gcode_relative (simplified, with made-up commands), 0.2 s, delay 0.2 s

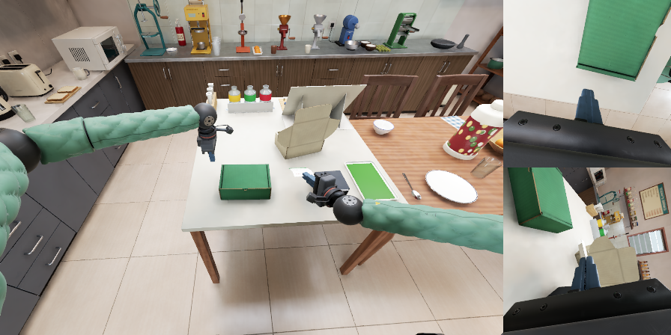R 660 -231 170, 90 37 -24, 26 0 97, 0. L 795 139 148, 0 0 -100, -100 2 0, 0. Base. Head -2 45. Camera 145 -6 744, 70 -3 -71, -4 -100 0

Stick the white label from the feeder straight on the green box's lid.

T1 G91 G1 X13.4 Y57.8 Z-1.5 A0.0 B0.0 C-0.7 S0.3
T2 G91 G1 X-0.4 Y0.2 Z0.3
